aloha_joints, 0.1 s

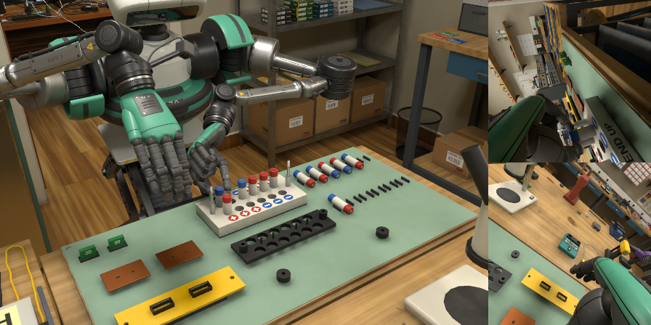R joints 120 50 -85 100 78 -83 49, 573 -177 1091, 0 0 -100, 100 2 0, 96, tips 15 -12 123, 21 106 124, 4 106 125, -13 107 122, -28 104 102. L joints 89 42 -88 138 20 -60 2, 457 -34 957, 86 2 -52, -3 100 0, 10, tips 15 -30 125, 15 -66 126, 6 -44 65, -10 -42 58, -21 -41 53. Torso joints 195. Base. Camera 1207 -392 1475, -76 43 -49, 50 87 -3
[1.561, 0.739, -1.541, 2.403, 0.348, -1.042, 0.036, 0.11, 0.015, -0.030, 0.125, 0.015, -0.066, 0.126, 0.006, -0.044, 0.065, -0.010, -0.042, 0.058, -0.021, -0.041, 0.053, 2.092, 0.874, -1.475, 1.752, 1.356, -1.456, 0.863, 1.00, 0.015, -0.012, 0.123, 0.021, 0.106, 0.124, 0.004, 0.106, 0.125, -0.013, 0.107, 0.122, -0.028, 0.104, 0.102, 0.195, 0.000, 0.000, 0.000]

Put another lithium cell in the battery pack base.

[1.561, 0.738, -1.541, 2.403, 0.348, -1.042, 0.036, 0.13, 0.015, -0.027, 0.125, 0.015, -0.065, 0.126, 0.006, -0.044, 0.069, -0.010, -0.042, 0.060, -0.021, -0.040, 0.055, 2.092, 0.874, -1.475, 1.752, 1.356, -1.456, 0.863, 1.00, 0.015, -0.012, 0.123, 0.021, 0.106, 0.124, 0.004, 0.106, 0.125, -0.013, 0.107, 0.122, -0.028, 0.104, 0.102, 0.195, 0.000, 0.000, 0.000]
